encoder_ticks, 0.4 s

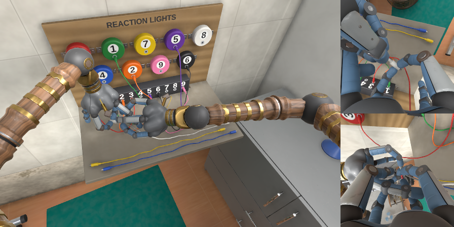R joints 37 67 -101 116 18 -32 -84, 679 161 202, 51 79 -34, -72 18 -66, 30, tips 0 -24 179, 25 0 179, 0 25 179, -26 0 179. L joints 46 77 -83 92 88 -94 12, 710 208 159, -11 -16 -98, -84 55 0, 7, tips 0 13 162, 117 0 177, 0 -14 162, -115 0 177. Torso joints 394. Base. Camera 169 184 821, 60 -24 -77, -33 -94 4
2463,2814,901,3370,2250,1679,1093,30,0,-24,179,25,0,179,0,25,179,-26,0,179,2569,2921,1102,3091,3050,974,2186,7,0,13,162,117,0,177,0,-14,162,-115,0,177,394,0,0,2048

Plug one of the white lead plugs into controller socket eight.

2440,2780,900,3322,2229,1699,1081,26,0,-23,179,24,0,179,0,23,179,-24,0,179,2569,2921,1102,3092,3050,974,2187,0,0,6,158,117,0,176,0,-3,155,-116,0,177,394,0,0,2048
